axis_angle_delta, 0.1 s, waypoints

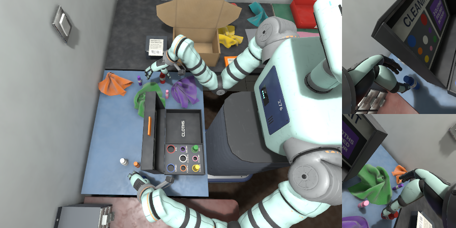R 469 -222 152, 0 0 -100, 100 0 0, 81, tips 13 -10 103, 18 89 104, 3 90 105. L 525 216 102, -7 -12 -99, -86 50 0, 38, tips 13 -14 105, 18 -65 105, 3 -65 105. Base. Camera 429 262 870, -2 -39 -92, -100 1 2

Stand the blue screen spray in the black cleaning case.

right position: 0.0 0.0 0.0; rotation: 0.52 -0.85 0.02 0.1
left position: 0.1 -0.2 -1.8; gripper: 3.9; thumb: 0.0 0.0 0.0; index: 0.0 0.0 0.0; middle: 0.0 0.1 0.0
base: 0.0 0.0 0.0
